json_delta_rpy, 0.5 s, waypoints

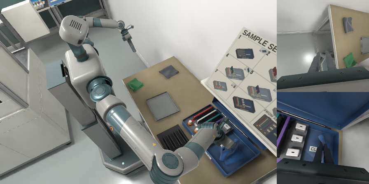R 601 -623 84, 52 -24 -82, 5 -95 31, 8. L 461 469 117, 14 -42 -90, 0 -90 43, 23. Base. Camera 135 -803 1078, 12 63 -77, 90 -40 -18

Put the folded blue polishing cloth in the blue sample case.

{"right": {"position": {"x": -0.9, "y": 14.3, "z": -35.1}, "rotation": {"roll": 0.1, "pitch": 0.0, "yaw": 0.1}, "grip": 0.03}, "left": {"position": {"x": 0.0, "y": -0.2, "z": 0.1}, "rotation": {"roll": -0.1, "pitch": 0.0, "yaw": 0.0}}}
